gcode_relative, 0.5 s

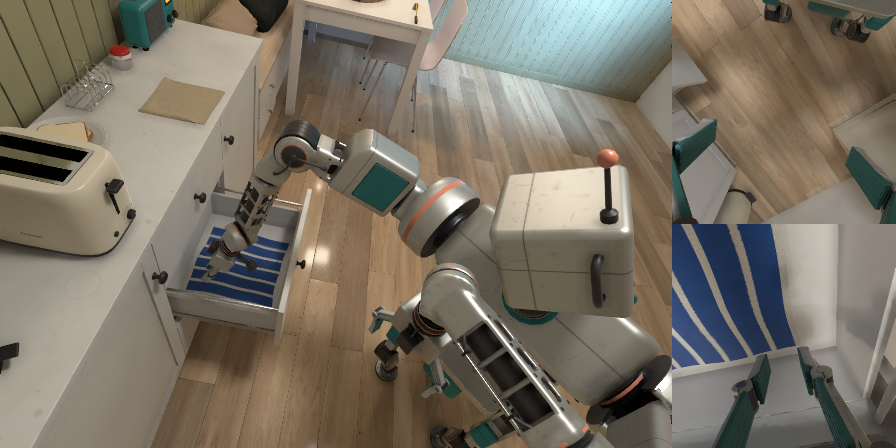R 622 -691 463, 29 -30 -91, 71 70 0, 36. L 489 -79 835, 0 0 -100, 0 100 0, 144. Camera 878 -6 1572, -51 -43 -75, -77 61 17

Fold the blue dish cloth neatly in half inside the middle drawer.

T1 G91 G1 X6.5 Y-2.2 Z-7.4 A-0.4 B-0.9 C0.0 S35.8
T2 G91 G1 X-0.2 Y-0.4 Z0.0
